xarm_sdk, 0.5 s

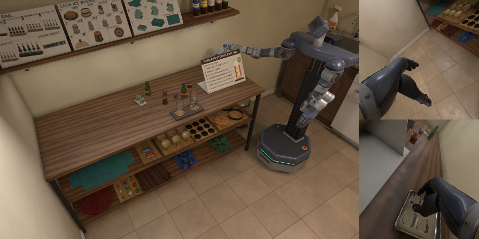R 460 -708 36, 4 0 -100, 99 -10 4, 15, tips 15 26 124, 15 68 125, 7 44 68, -10 40 61, -21 39 55. L 380 311 63, 0 -4 -100, -100 4 -1, 96, tips 15 12 123, 21 -106 124, 4 -106 125, -13 -107 122, -28 -104 102. Base. Camera 1799 1060 1328, -35 -66 -67, -87 49 -3
right.set_servo_cartesian([459.9, -707.6, 36.2, 177.6, -0.1, 84.5])
right.set_gripper_position(133)
right.move_thumb(14.7, 26.2, 124.4)
right.move_index(15.0, 68.4, 125.4)
right.move_middle(6.8, 44.0, 68.0)
right.move_ring(-10.0, 39.7, 60.7)
right.move_little(-20.6, 38.8, 54.9)
left.set_servo_cartesian([379.6, 311.0, 63.3, -179.6, -2.3, -92.2])
left.set_gripper_position(850)
left.move_thumb(15.1, 12.0, 123.1)
left.move_index(21.1, -105.7, 124.2)
left.move_middle(4.0, -106.2, 125.3)
left.move_ring(-12.5, -106.9, 121.5)
left.move_little(-28.1, -104.4, 102.2)
base.move(0.0, 0.0, 0.0)

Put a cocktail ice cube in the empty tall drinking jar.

right.set_servo_cartesian([460.9, -707.3, 74.3, 177.6, -0.1, 84.5])
right.set_gripper_position(1)
right.move_thumb(15.2, 37.0, 122.1)
right.move_index(16.4, 57.6, 123.1)
right.move_middle(6.8, 44.0, 64.2)
right.move_ring(-9.9, 40.8, 56.8)
right.move_little(-20.7, 39.9, 52.4)
left.set_servo_cartesian([379.4, 311.0, 63.3, -179.6, -2.3, -92.2])
base.move(0.0, 0.2, 0.0)
